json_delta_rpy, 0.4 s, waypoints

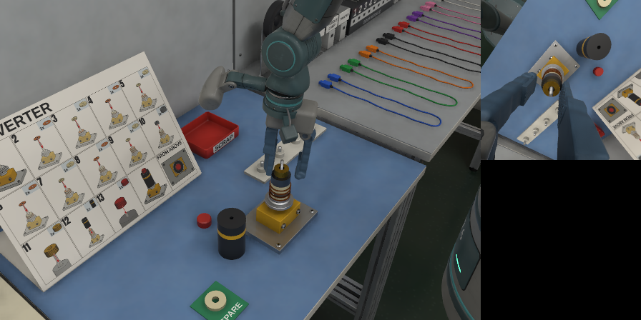R 515 -56 148, 7 2 -100, 99 14 7, 42. Base. Camera 334 632 748, 26 -73 -64, -94 -34 1

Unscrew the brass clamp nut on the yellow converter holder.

{"arm": {"position": {"x": -4.3, "y": -13.3, "z": -0.9}, "rotation": {"roll": -0.4, "pitch": -0.5, "yaw": -52.0}}, "base": {"forward": 0.2, "left": -0.1, "turn_left": 0.0}}
